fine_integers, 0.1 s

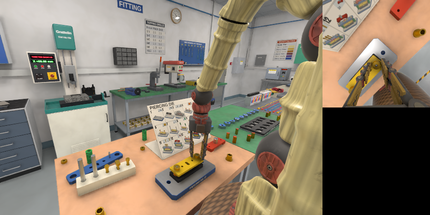R 385 -101 92, 0 -1 -100, -62 -79 1, 34. Base. Camera -44 337 496, 83 -47 -29, -49 -87 1
38483,-10056,9209,29593,-10206,11,3385,0,0,0

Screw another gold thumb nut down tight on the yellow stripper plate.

38442,-10060,9273,30431,-7321,14,3389,-4,1,0
